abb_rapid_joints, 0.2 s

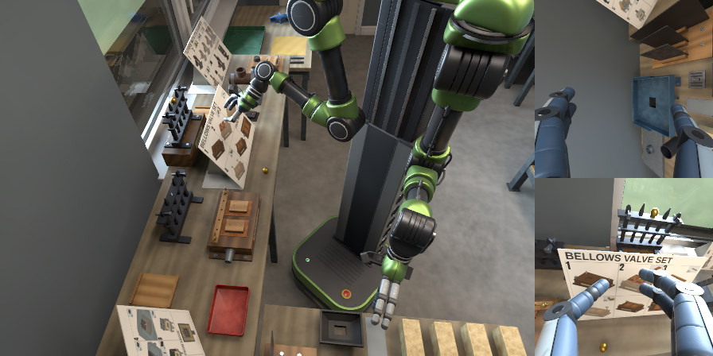R joints 82 -28 136 47 -91 42, 239 -516 334, 36 -67 -65, -73 -63 25, 41, tips 0 -29 145, 12 28 146, -12 28 146. L joints 21 -15 131 4 -100 3, 469 359 335, 78 28 -56, -50 -27 -83, 126, tips 0 75 145, 12 -74 147, -12 -74 147. Torso joints 832. Base. Camera 826 420 1214, -40 -50 -77, -73 68 -6
T_ROB_R: MoveAbsJ [82.2,-28.2,136.4,46.5,-90.7,41.8], vmax, fine, tool0;
T_ROB_R: g_MoveTo 40.6;
T_ROB_R: Set_thumb [0.0,-29.4,145.4];
T_ROB_R: Set_index [11.5,28.5,146.3];
T_ROB_R: Set_middle [-11.5,28.2,146.5];
T_ROB_L: MoveAbsJ [20.8,-14.6,130.7,3.5,-100.1,3.2], vmax, fine, tool0;
T_ROB_L: g_MoveTo 126.1;
T_ROB_L: Set_thumb [0.0,75.2,145.4];
T_ROB_L: Set_index [11.5,-74.0,146.6];
T_ROB_L: Set_middle [-11.5,-74.0,146.6];
Set_torso [831.8];
Set_base [0.0,0.0,0.0];

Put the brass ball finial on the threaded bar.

T_ROB_R: MoveAbsJ [81.5,-30.4,131.3,42.6,-89.8,37.2], vmax, fine, tool0;
T_ROB_R: g_MoveTo 40.4;
T_ROB_R: Set_thumb [0.0,-29.4,145.3];
T_ROB_R: Set_index [11.5,28.6,146.3];
T_ROB_R: Set_middle [-11.5,28.3,146.4];
T_ROB_L: Set_index [11.5,-74.1,146.5];
T_ROB_L: Set_middle [-11.5,-74.1,146.5];
Set_base [0.0,0.1,0.0];
